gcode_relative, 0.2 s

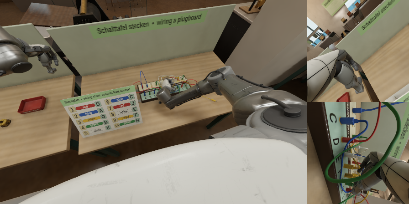R 640 -339 878, 17 -82 -55, 98 17 6, 13, tips 16 30 122, 18 71 124, 7 47 79, -11 44 70. L 674 316 1210, 0 5 -100, -100 9 0, 12, tips 16 -30 122, 18 -71 124, 7 -47 80, -11 -43 71. Base. Head -17 59. Camera 122 -19 1609, 49 -15 -86, -28 -96 0

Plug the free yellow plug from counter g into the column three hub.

T1 G91 G1 X9.9 Y5.0 Z37.8 A0.0 B0.0 C0.0 S12.9
